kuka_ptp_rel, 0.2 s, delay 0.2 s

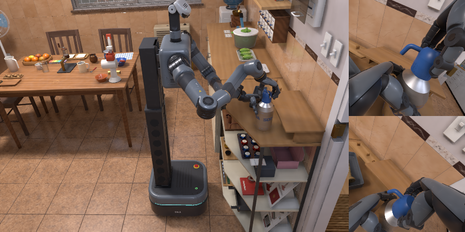R joints 33 65 -33 127 49 -75 47, 560 -187 219, 1 0 -100, 98 22 1, 52, tips 14 10 124, 27 80 125, 6 79 125, -15 73 121. L joints 33 10 -69 90 -30 -64 149, 553 -179 121, 48 -72 -50, -83 -56 1, 96, tips 16 11 122, 29 -105 124, 6 -103 125, -17 -101 122. Torso joints 749. Base. Camera 183 -1582 1036, -9 82 -56, 100 7 -6

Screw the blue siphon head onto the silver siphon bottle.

R: PTP_REL {A1 1.49, A2 1.30, A3 2.94, A4 0.53, A5 3.56, A6 -1.76, A7 -0.68}
R: GRIP(62.8)
R: SET_thumb({thumb_x 1.0, thumb_y 1.0, thumb_z 0.0})
R: SET_ring({ring_x -0.5, ring_y 1.2, ring_z 0.1})
L: PTP_REL {A1 -2.40, A2 3.28, A3 0.09, A4 5.73, A5 -0.78, A6 -1.69, A7 -1.09}
L: SET_thumb({thumb_x -0.4, thumb_y -3.7, thumb_z 1.0})
L: SET_index({index_x -1.0, index_y 3.9, index_z 1.7})
L: SET_middle({middle_x 0.0, middle_y 2.2, middle_z 0.1})
L: SET_ring({ring_x 0.4, ring_y 2.5, ring_z -1.0})
